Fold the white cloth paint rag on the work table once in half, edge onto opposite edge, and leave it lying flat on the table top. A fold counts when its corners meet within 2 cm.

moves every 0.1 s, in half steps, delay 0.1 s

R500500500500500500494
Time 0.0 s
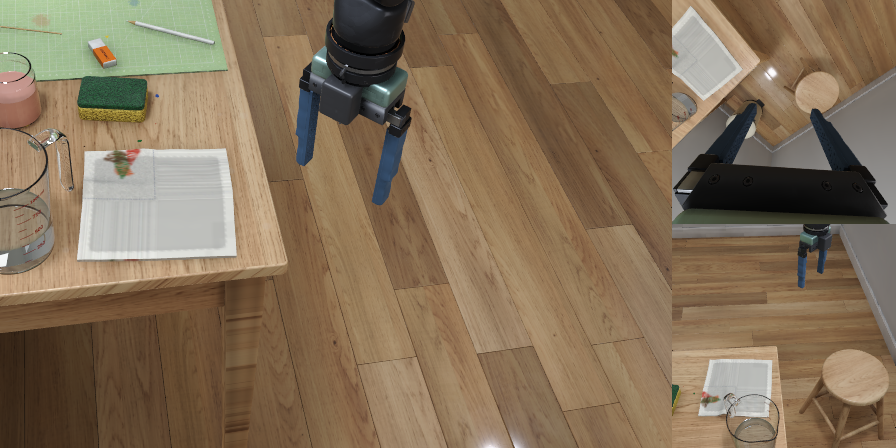C548 R519658409500600500585500448080e565601469

R487502514500506500500
R468508536500514500494
R452512557500520500500
R441516571500520500494
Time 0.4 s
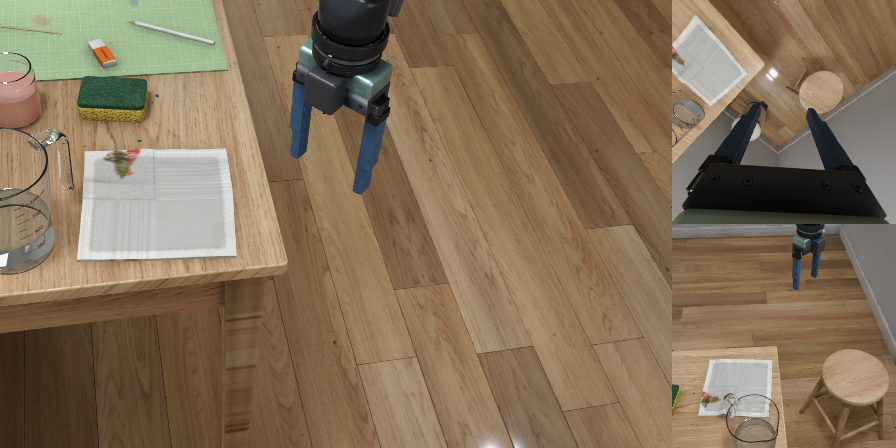C548 R513660417500600500580500440068e564604472

R436520574500520500500e488522518
R434522575500522500494
R436524574500522500500
R436528574502520499493
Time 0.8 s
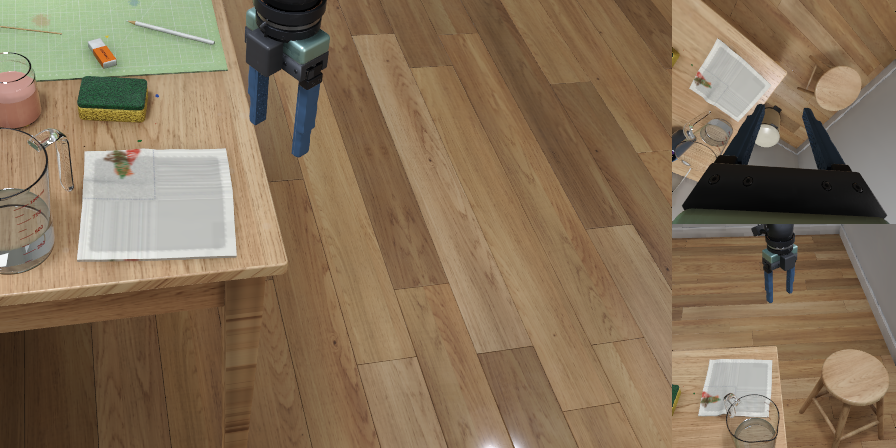C548 R499664433500600499569499428056e561609476

R438532574502520499500
R438534574500520500494
R437538572501520502500
R438542569501520502494
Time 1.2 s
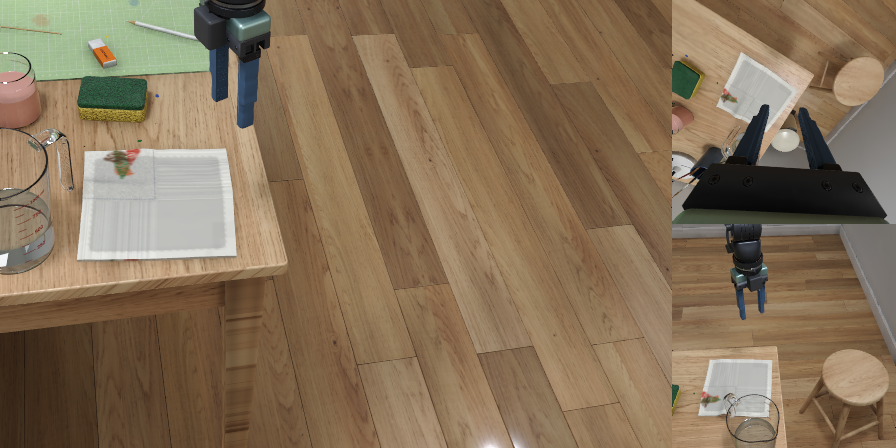C548 R485672449500600500557500418043e555613478

R442548566500522500500
R444554566500522500494
R447560563500520500500
R450566558500520500494
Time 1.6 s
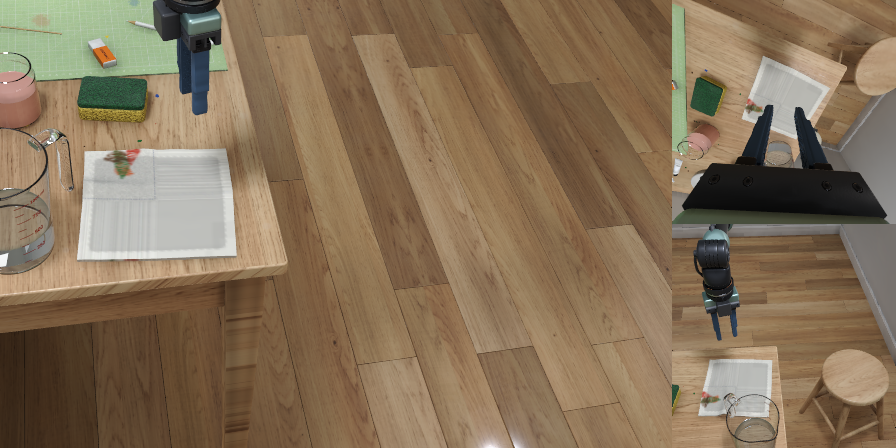C548 R473684464500600500543499410031e546617480

R454572552501522502500
R459578547501522502497
R467580538500520500500
R475576530500520500500
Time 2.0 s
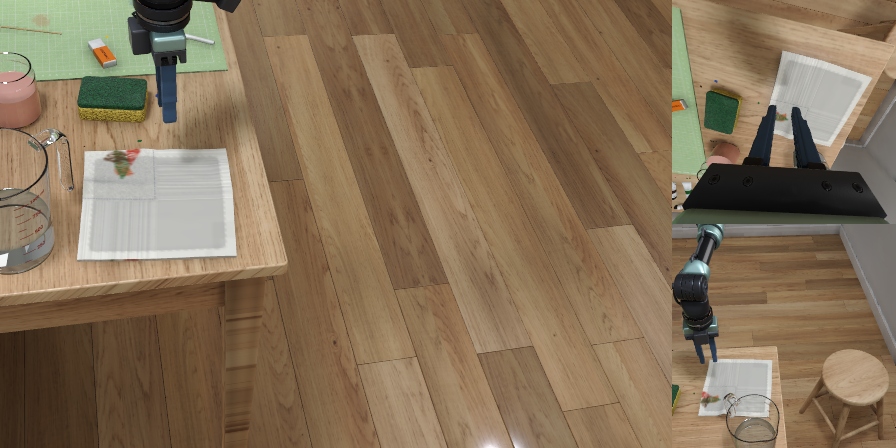C548 R465699474500600500530500405022e539620482

R483564519501520502500
R489550511501520502500
R493532506500516500500
R496514501
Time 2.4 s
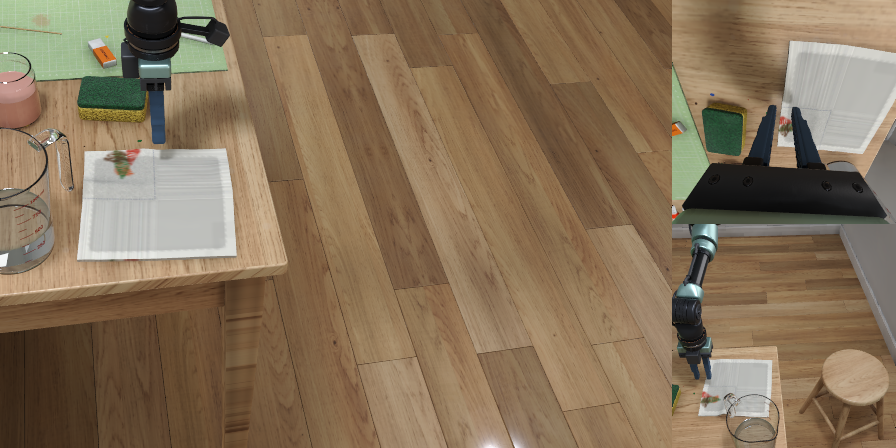C548 R461712478500600500515500401022e532622484

R498504501
hold
R500500500
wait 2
R500510500
R500524500
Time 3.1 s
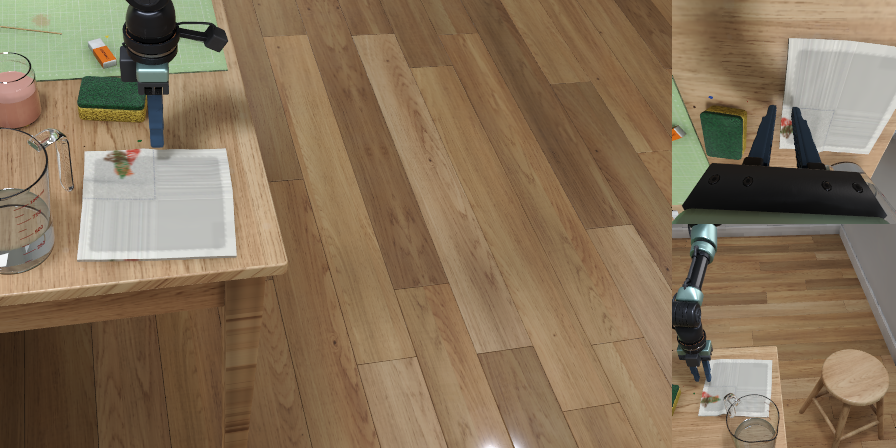C548 R461713478500600500514500401022e531622485

R498530501501500502500
R498528501
R500522500
R500518500
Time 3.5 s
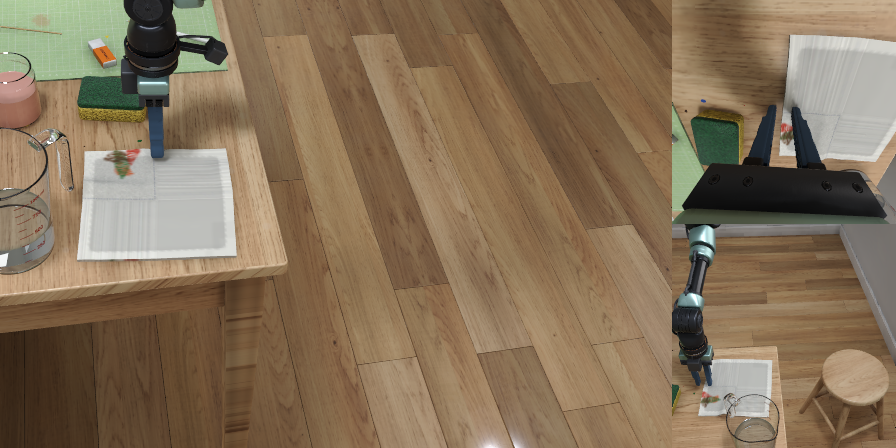C548 R461719478500600500514500401022e528623486

R500512500
hold
hold
R500506500500500500478
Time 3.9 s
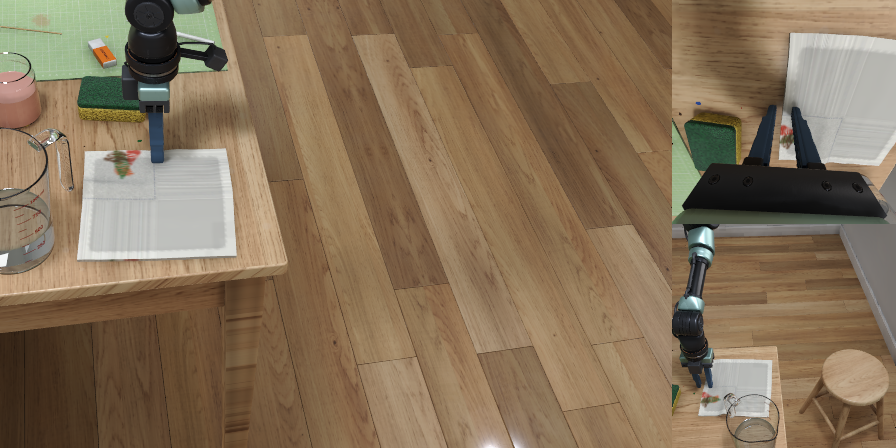C548 R461721478499600500514500401022e528623487

hold
R500504500
hold
hold
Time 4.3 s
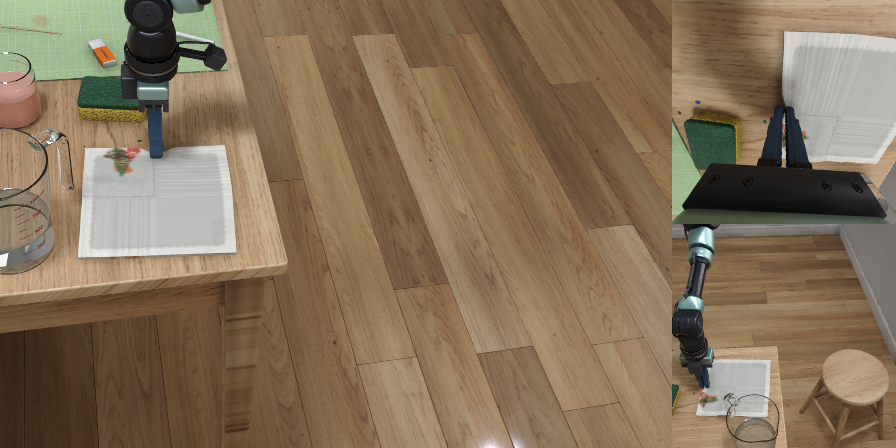C548 R460720477499600499514500401002e528623487

hold
hold
R504498501
R504484499501500498500
R504478491
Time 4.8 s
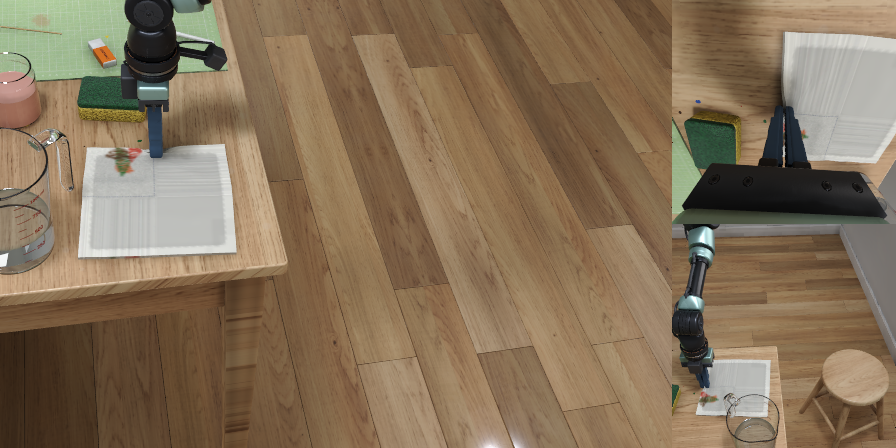C548 R461719477499600500514500401002e529623486

R503476481
R503482482
R501492489
R501498496
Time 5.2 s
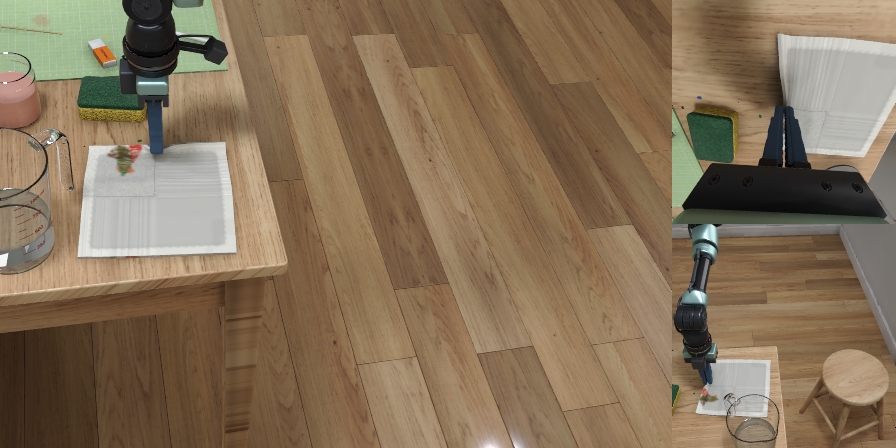C548 R461715475500600500514500401002e530622484

hold
hold
hold
R504496476484500496500
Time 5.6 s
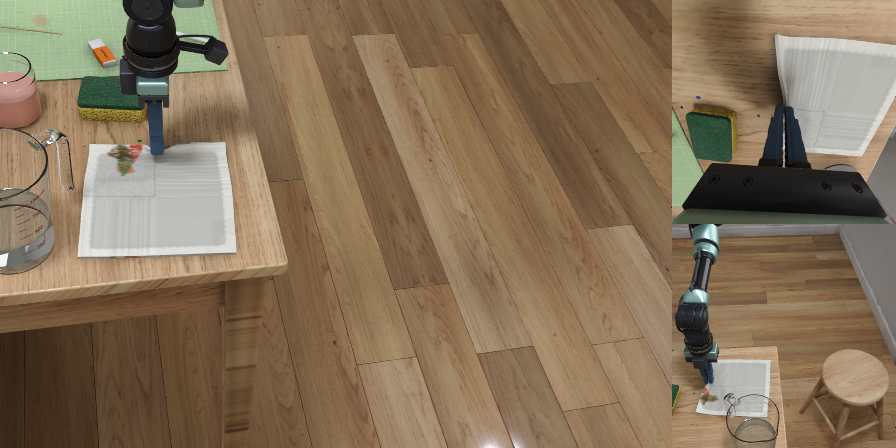C548 R461715474500600500514500401002e530622484

R507494452469500494500
R509496443463502496500
R509498443463502496500
R509498443470500496500
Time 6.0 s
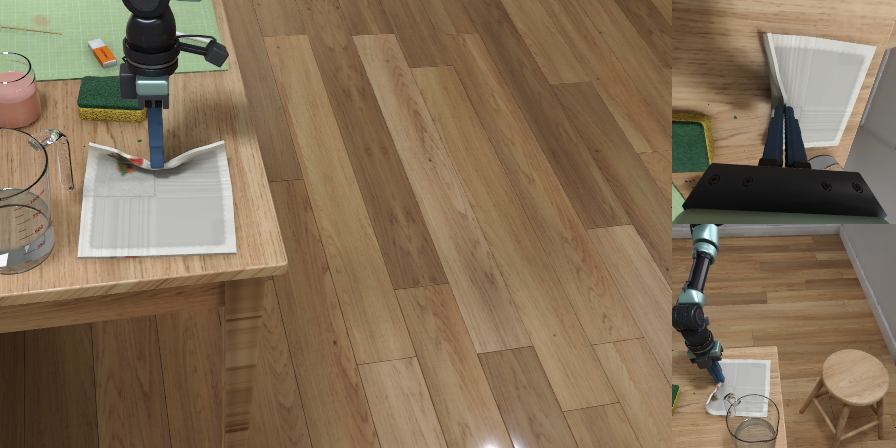C548 R463714463503597476513475404002e530622483

R509500443478498496500
R507500442
R507500444
R509500443
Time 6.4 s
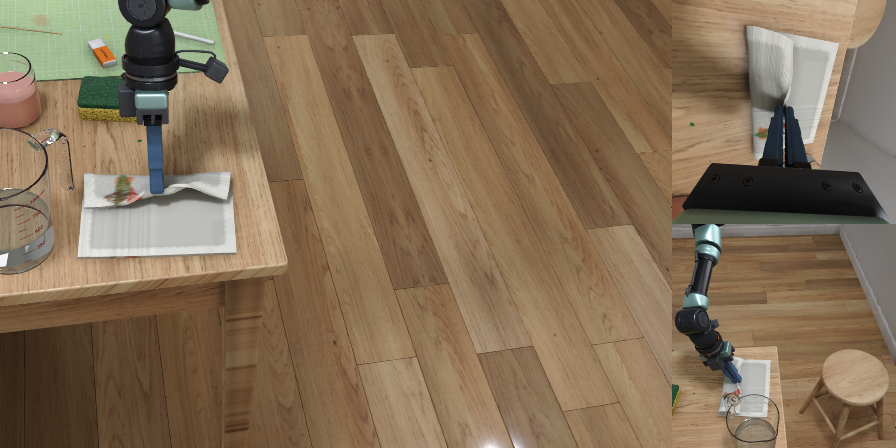C548 R464714452505594466513466407002e528621481

R509502443
R509506443505502503500
R508510446511502503500
R506510455511500501500
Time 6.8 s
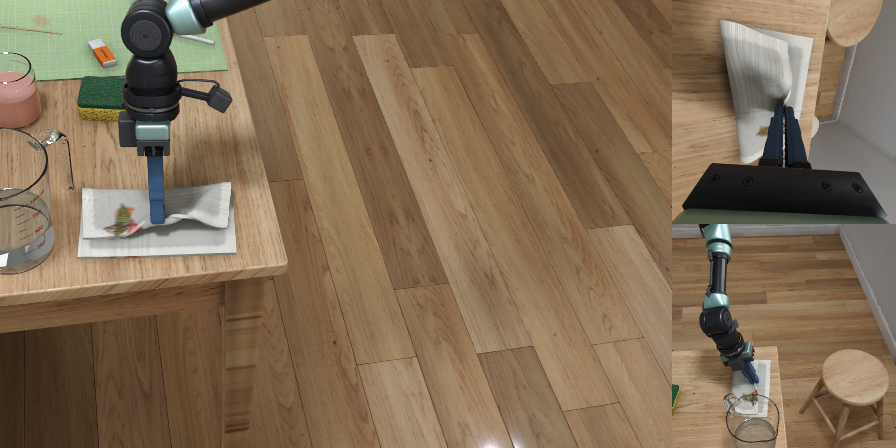C548 R466715439504595469513469406002e528618477

R504508470506500500500
R504504484504500501500
hold
R500500500
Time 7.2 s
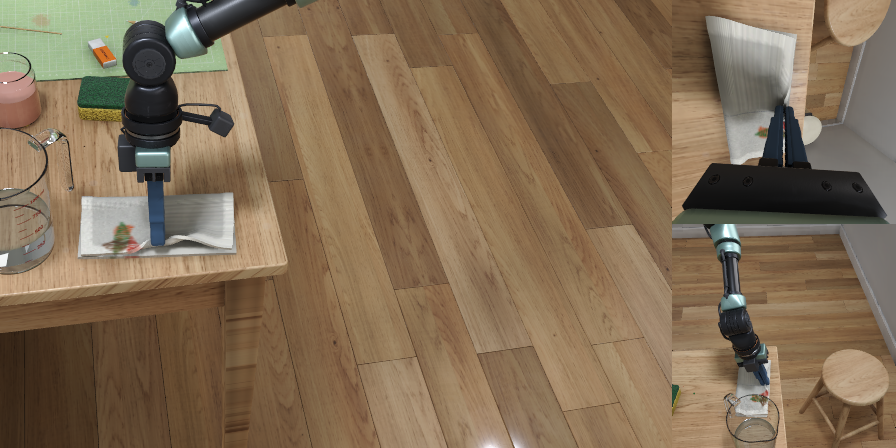C548 R467716433504597475513474404002e525616473

hold
R500502500500500500518
hold
hold
hold
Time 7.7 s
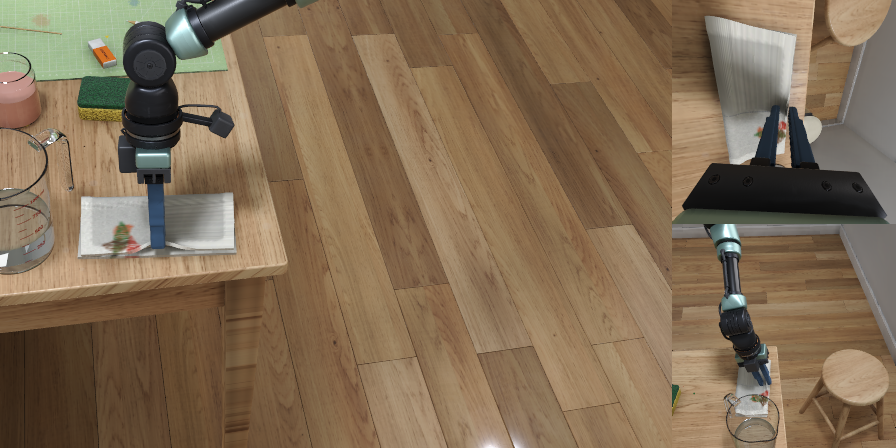C548 R467716433504597475513474404020e525616473

R500498500500500500508
R499488498e508496492
R501476498500500500520e514494490
R502466499502500499500e520494490
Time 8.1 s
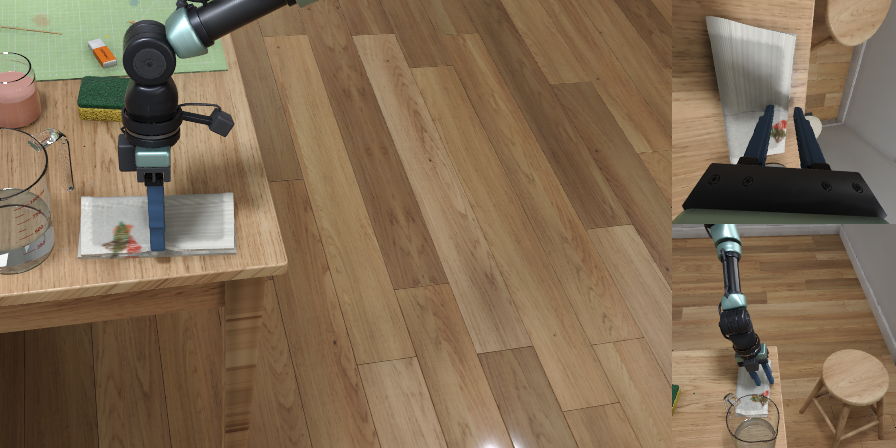C548 R467715433504597475513474404035e527616472

R499456504506500500527e522492490
R497448513509500502500
R497442519509500502517
R495442528508500500500
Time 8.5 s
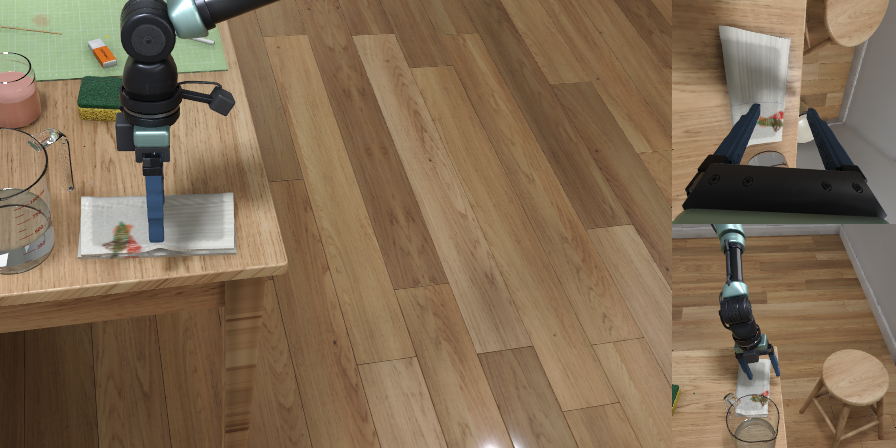C548 R467704435503598479513479403077e533614471

R495446535508500500500
R495460535509500502500
R497476526509500502500
R498490515
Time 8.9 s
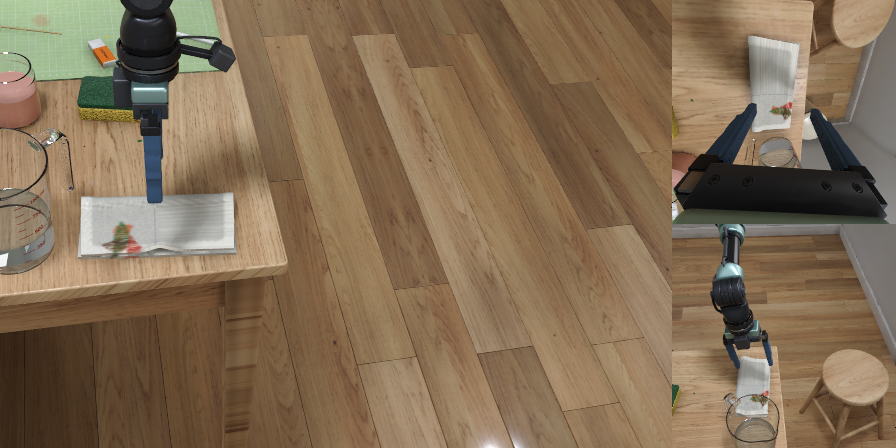C548 R466694441502599484513484402080e536614471

R499498504502500499500
R500500500
hold
hold
